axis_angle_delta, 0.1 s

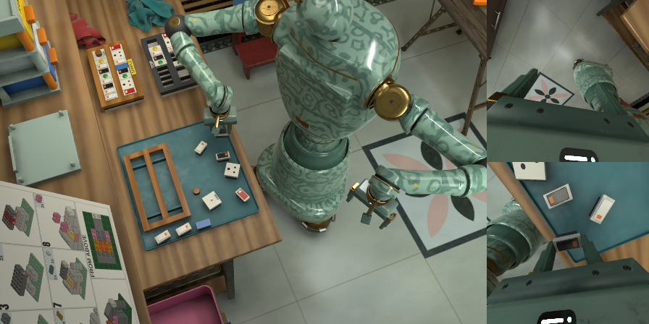R 377 -191 841, 1 0 -100, 76 -65 1, 48. L 329 379 987, 0 0 -100, 0 -100 0, 110. Base. Camera 929 444 2214, -34 -32 -89, -70 72 1

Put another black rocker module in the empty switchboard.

right position: -0.2 -4.1 2.7; rotation: -0.01 0.03 1.00 1.4; gripper: 3.7
left position: 0.0 0.0 0.0
base: 0.0 0.0 0.0
